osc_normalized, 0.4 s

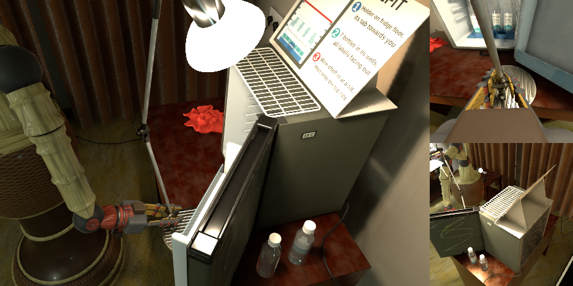R 328 -567 851, 86 -18 -47, -20 -98 2, 26. Base. Camera 23 -1123 1780, 46 56 -69, 80 -59 5

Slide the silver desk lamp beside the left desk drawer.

[0.171, 0.158, -0.007, 0.007, 0.013, -0.322, 1.00, 0.000, 0.000, 0.000]
